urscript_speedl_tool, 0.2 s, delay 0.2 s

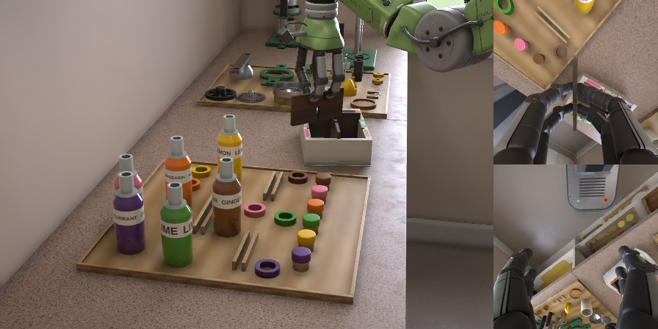R 480 371 1455, 0 100 0, -76 0 -65, 126, tips 18 -74 147, 18 74 147, -18 74 147, -18 -74 147. L 138 433 1327, 0 100 0, -46 0 89, 0, tips 18 6 145, 18 -8 146, -18 -8 145, -18 7 144. Base. Camera 591, 0 40 92, 100 0 0

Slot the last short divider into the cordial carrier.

speedl(in_tool([0.000, 0.000, 0.000, 0.00, 0.00, 0.00]), a=5) # right
rq_move(0) # right
set_thumb([0.000, 0.000, 0.000]) # right
set_index([0.000, 0.000, 0.000]) # right
set_middle([0.000, 0.000, 0.000]) # right
set_ring([0.000, 0.000, 0.000]) # right
speedl(in_tool([-0.089, 0.064, -0.021, 0.02, 0.02, 0.70]), a=5) # left
rq_move(255) # left
set_thumb([0.002, 0.005, 0.004]) # left
set_index([0.000, 0.000, 0.000]) # left
set_middle([0.000, 0.000, 0.000]) # left
set_ring([0.000, 0.000, 0.000]) # left
set_base([0.000, 0.000, 0.00])
